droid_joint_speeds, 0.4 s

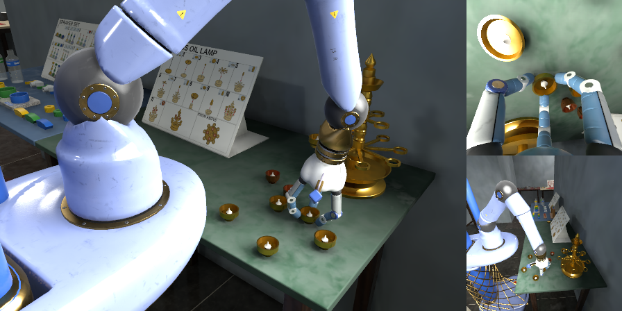R joints 36 44 5 117 22 24 -129, 414 -160 27, 6 21 -98, 24 94 22, 39, tips 0 -27 147, 25 14 147, -23 13 148. Torso joints 589. Base. Camera -232 -447 500, 71 54 -44, 61 -80 0

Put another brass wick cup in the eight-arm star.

[0.00, -0.03, 0.00, 0.01, 0.00, 0.02, 0.01, 0.85, 0.000, 0.032, -0.014, -0.040, -0.024, -0.020, 0.037, -0.022, -0.022, 0.000, 0.000, 0.000, 0.000]
